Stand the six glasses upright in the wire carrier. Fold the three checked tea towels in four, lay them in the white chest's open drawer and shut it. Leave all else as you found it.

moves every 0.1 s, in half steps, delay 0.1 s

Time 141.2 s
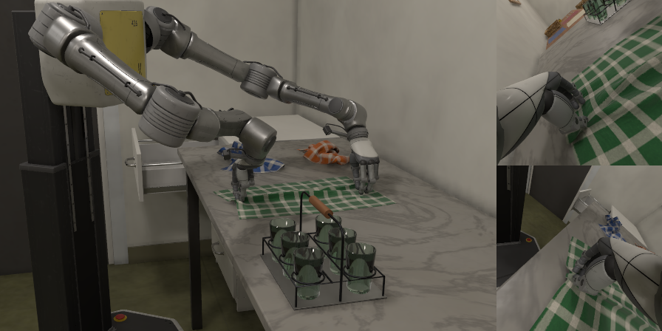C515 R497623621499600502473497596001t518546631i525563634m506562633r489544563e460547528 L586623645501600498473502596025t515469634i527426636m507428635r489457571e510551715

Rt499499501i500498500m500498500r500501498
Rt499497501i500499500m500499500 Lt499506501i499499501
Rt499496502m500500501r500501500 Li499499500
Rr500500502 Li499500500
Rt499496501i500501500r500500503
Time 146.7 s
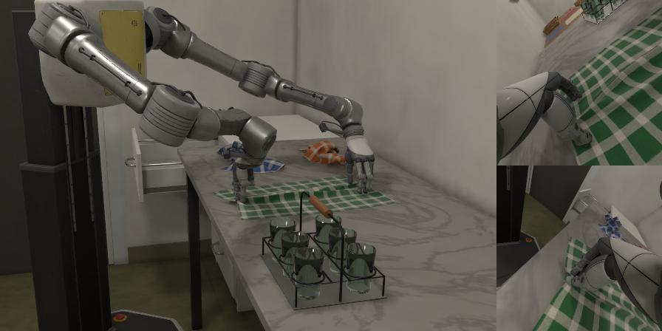C515 R497623621499600502473498596001t517541635i527558637m507559637r489543571e460547528 L584623650500600500473500596075t511497634i526407635m507405635r489457571e508551721

R497504497t501508498i498495499m500496498 Lt501496500i500505500m500505500
Rt502513497i497495498m500495497r500500497 Li500505500m500505500
Rt502515496i497494498m499494497 L497498499t501496500i500505500m500505500
Rt502514496r500500497 Lt501496500i500505500m500505500
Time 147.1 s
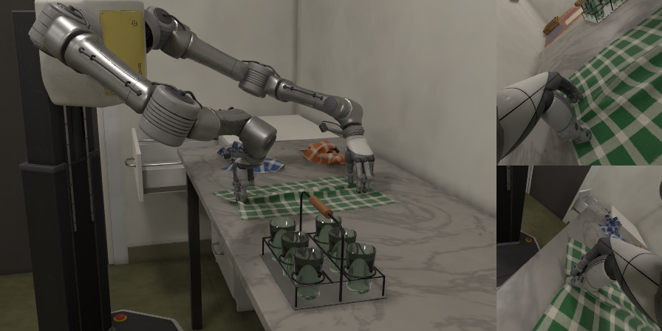C515 R497623621499600502473498596000t517541635i526556636m507558636r489543570e460547528 L584623650500600500473500596065t512493634i526413635m507411635r489457571e508551721

Rt502514496r500500497 Lt501496500i500505500m500505500
Rt501513496r500500497 Lt501496500i500505500m500505500
Rt501513495i498492497r500500497 Lt501495500i500505500m500505500
Rt502513495r500501497 Lt501495500i500505500m500505500
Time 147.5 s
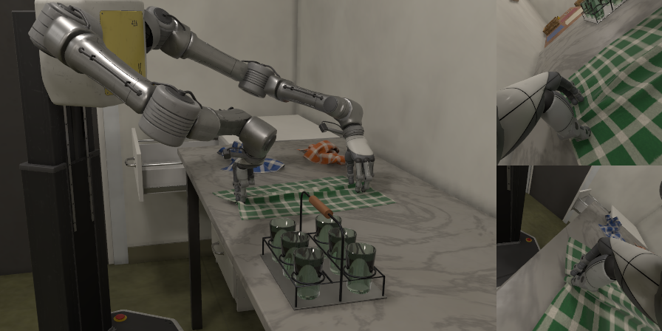C515 R497623621499600502473498596000t517541635i526557636m506558636r489543566e460547528 L584623650500600500473500596055t512488634i526419635m507416635r489457571e508551721

Rt502513495r500501497 Lt501495500i500504500m500505500
Rt502514496r500501497 Lt501495500i500505500m500505500
Rt502514496 Lt501495500i500504500m500505500
R497504499t502514496r500501498 Lt501495500i500504500m500505500
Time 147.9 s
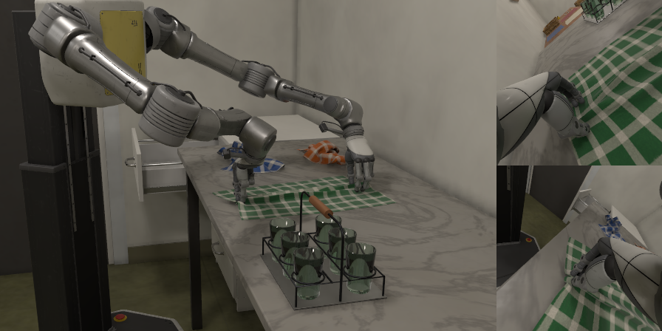C515 R497623621499600502473498596000t517541635i526556636m506558636r489544562e460547528 L584623650500600500473500596041t513482634i526425635m507423635r489457571e508551721

Rt502514496 Lt501495500i500504500m500505500
Rt502514496r500502499 Lt501495500i500504500m500505500
Rt502514496 Lt501495500i500505500m500505500
Rt502514496 Lt501496500i500505500m500505500
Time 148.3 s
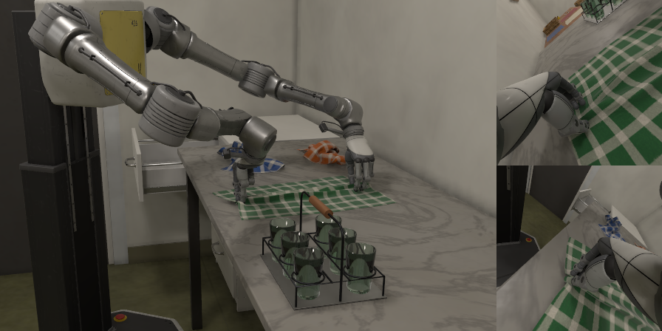C515 R497623621499600502473498596000t517541635i526556636m506558636r489546560e460547528 L584623650500600500473500596030t514476634i526430635m507430635r489457571e508551721

R497502499t502513496 Lt501496500i500505500m500505500
Rt502513495 Lt501496500i500505500m500505500
R496504500t501513495 Lt501496500i500505500m500505500
Rt501513495 Lt501495500i500505500m500505500
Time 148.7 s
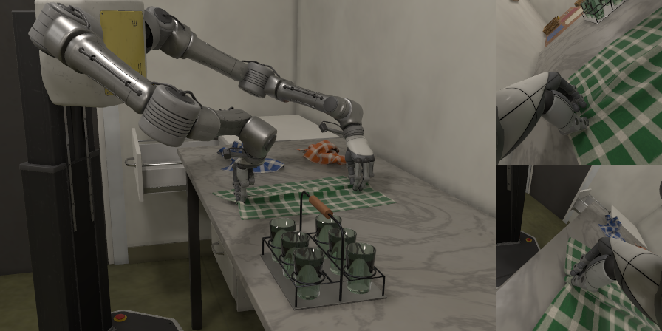C515 R497623621499600502473498596000t517541635i526556636m506558636r489547560e460547528 L584623650500600500473500596019t515471634i526436635m507436635r489457571e508551721

Rt502514496 Lt501495500i500505500m500505500
Rt502514496 Lt501496500i500505500m500506500
Rt502514496 Lt501496500i500505500m500506500
Rt502514496 Lt501496501i500506500m500506500
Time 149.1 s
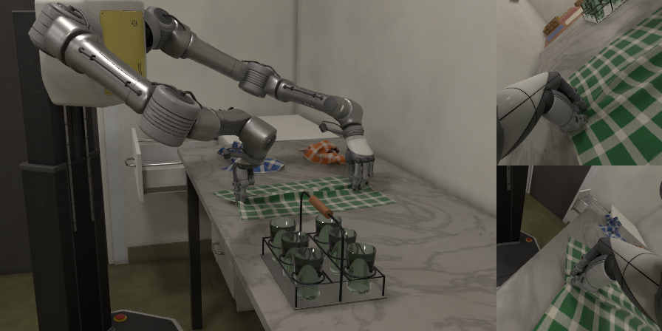C515 R497623621499600502473498596000t517541635i526556636m506558636r489547560e460547528 L584623650500600500473500596007t516466634i526442636m507443636r489457571e508551721

R497504499t502514496 Lt501496500i500506499m500506499
Rt502514496 L497498499t501495500
Rt502514496 L497500499t501493499
Rt502513496 L497502499t501493500
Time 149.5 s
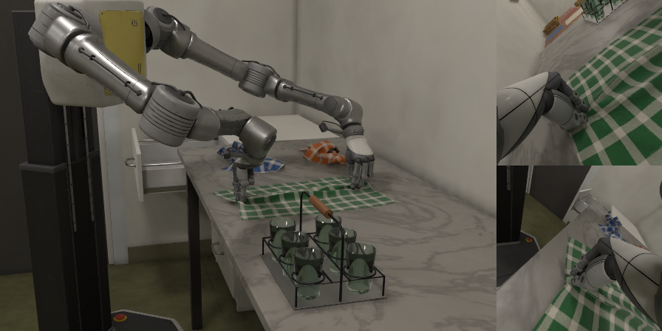C515 R497623621499600502473498596000t517541635i526556636m506558636r489547560e460547528 L584622650500600500473500596000t516463635i526447635m507447636r489457571e508551721

Rt502513495 Lt501495499i499503499m499503499
Rt502513495 Lt501490497i498505498m499506498r500500498
Rt502513496 Lt502486495i497507497m499508496r500500497
Rt502514496 Lt502486496r500500497
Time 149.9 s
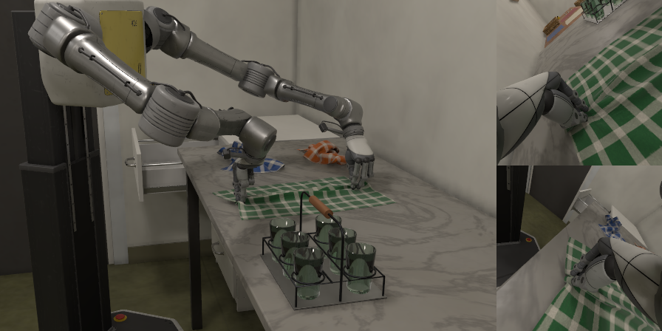C515 R497623621499600502473498596000t517541635i526556636m506558636r489547560e460547528 L584622650500600500473500596000t516462635i526448635m507448636r489456570e508551721

Rt502514496 Lt502486496r500500497
Rt502514496 Lt501486496m498506497r500500497
Rt502514496 Lt501487496r500500497
Rt502514496 Lt501487496r500500497
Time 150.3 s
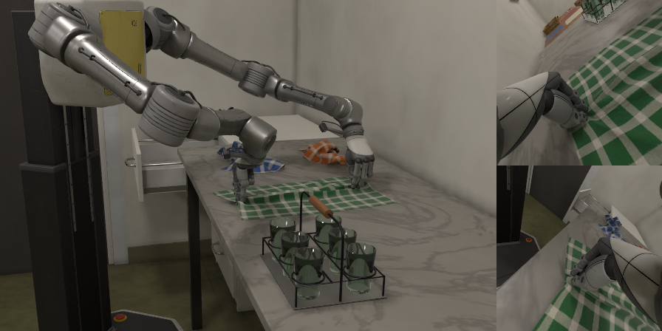C515 R497623621499600502473498596000t517541635i526556636m506558636r489547560e460547528 L584622650500600500473500596000t516462635i526447635m508448636r489456567e508551721

R497502499t502513496 Lt501487496r500499497
Rt501513495 Lt501487496r500499497
Rt501513495 Lt501487496r500499497
Rt501513496 Lt501487496r500499498
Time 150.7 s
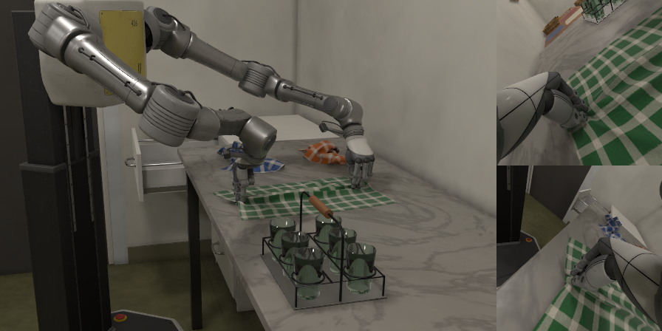C515 R497623621499600502473498596000t517541635i526556636m506558636r489547560e460547528 L584622650500600500473500596000t516462635i526447635m506448636r489456562e508551721

Rt502514496 Lt501487496
Rt502514496 Lt501487496r500498499
R497500499t502521493i497489496m500490495r500500501 L497498499t502480493i497510496m499509495r500499500
R497496499t504530488i495485494m499486492 L497494499t503471488i495514494m499513492
R497490499t504531486i495484493m499485491 L498490501t504469487i495515494m499514492
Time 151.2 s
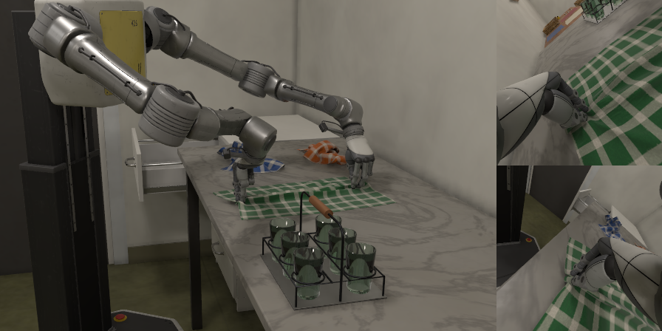C515 R497623621499600502473498596000t517542635i527556636m507558636r489547561e460547528 L584622650500600501473499596000t517461635i526448635m506450635r489454561e508551721

R496484500t504531486i495483493r500500499 L498484501t504470487i496516493
R496480500t504531486 L497478499t503470487m499511493
R497480499t504531486 L497476497t503470487r500500499
R497480499t504531486m496484492 L495480498t503471487
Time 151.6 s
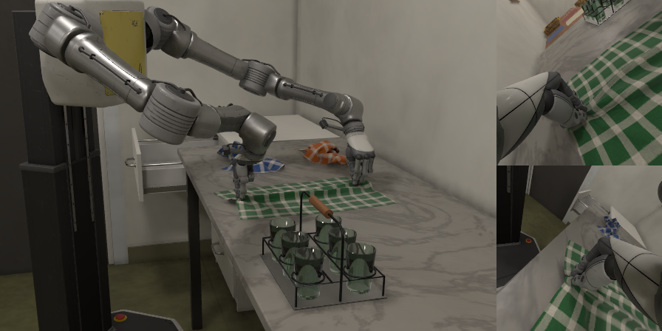C515 R497620621499600502473498596000t517542635i525556636m509558636r489547560e460546527 L584620650500600500473500596000t517459634i523446636m506452634r489454561e508549722

R498482501t504531486 L497482499t503471488
R498486501t504532486 L497484499t503471488
R497488499t504532486 L497486499t503471488
Rt504532486i497482493 L497490499t503472487
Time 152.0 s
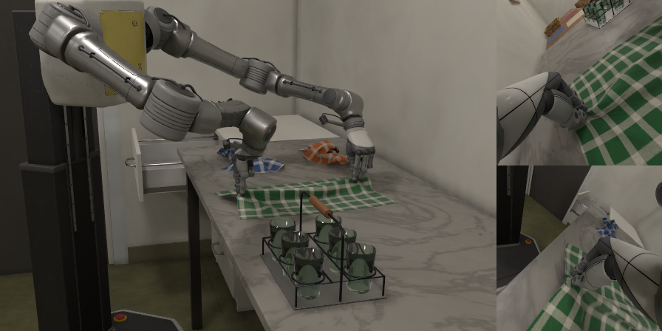C515 R497616621499600502473498596000t517542635i524556636m509558636r489547560e460544526 L584616650500600500473500596000t517459634i524446636m507452634r489454560e508548723

R497496499t504532486 Lt503472487
Rt504533486 Lt503472487
Rt504533485 Lt503472487
Rt504533485 Lt503472487
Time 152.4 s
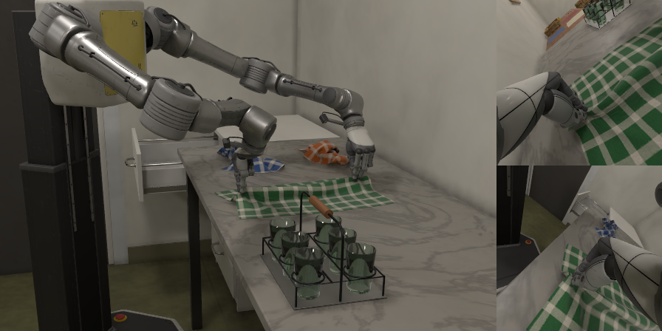C515 R497616621499600502473498596000t517541635i521554635m509555635r489547560e461543526 L584615650500600500473500596000t517459634i524446636m507452634r489454560e509548723

Rt504533485 Lt503472487
Rt504533485 Lt503472487
Rt504533485 Lt503472488
R497492499t504533485 L497492499t503472488
R497482499t504533485 L497482497t503472487
R497472497t504533485 L498470496t503472487
R497462497t504533485 L499460494t503472487
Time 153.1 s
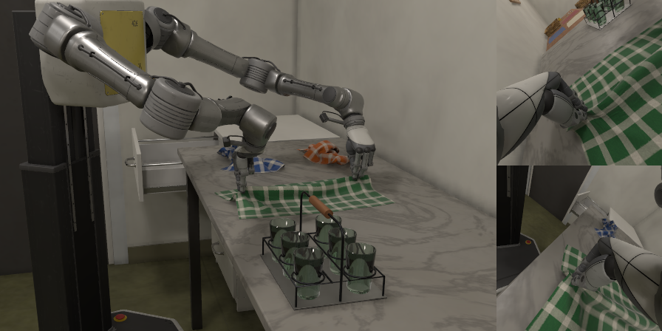C515 R497614621499600502473498596000t517541635i521554635m509555635r489547560e461542526 L584614649500600500473500596000t517459634i524446635m507452634r489454560e509547724

R498458496t504533485 L499456492t503472488
R497456497t504533485 L499456494t503472488
R497456499t504533485 L499456494t503472488
R497456499t504533485 L499454494t503472487
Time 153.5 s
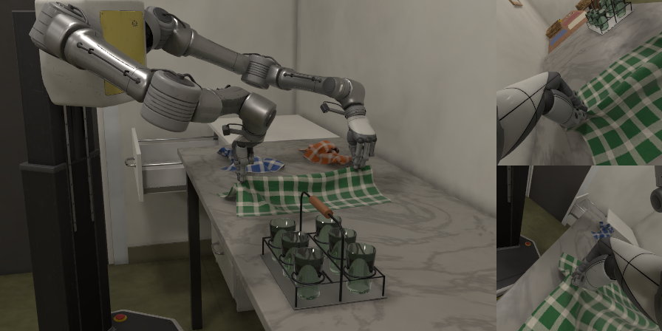C515 R497606620499600502473498596000t517541635i521554635m509555635r489547560e461538524 L584606648500600500473500596000t517459634i524446635m507452634r489454560e510544725

R498456496t504533485 L499454492t503472487
R497456497t504533485 L499456492t503472487
R497456497t504533485e509468496 L499456494t503472488
R497458497t504533485e507472497 L499454494t503472488
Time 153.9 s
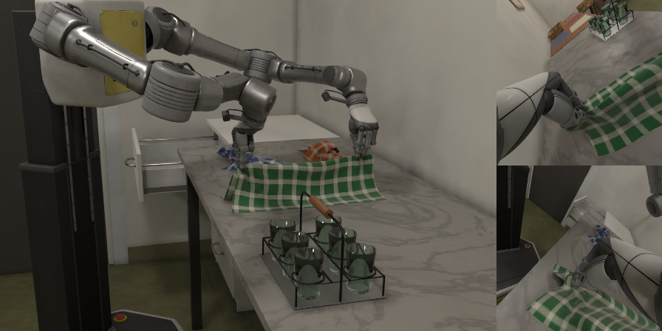C515 R497597620499600502473498596000t517541635i521554635m509555635r489547560e462533522 L585597647500600500473500596000t517459634i524446635m507452634r489454560e511540725

R497456499t504533485e505476496 L499454492t503472488
R497456499t504533485e506476498 L499456492t503472487
R498458496t504533485 L499458494t503472487
R497462497t504533485 L499460494t503472487
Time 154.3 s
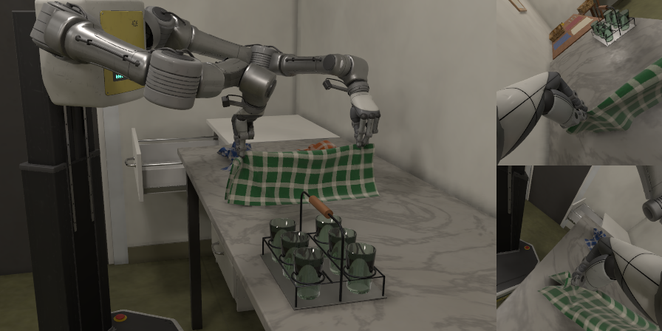C515 R497588620499600502473498596000t517541635i521554635m509555635r489547560e463527521 L585588646500600500473500596000t517459634i524446635m507452634r489454560e513536726

R497468497t504533485 L499466494t503472488
R497474499t504533485 L498472494t503472488
R499482498t504533485 L497482497t503472488
R497492499t504533485 L497492499t503472487
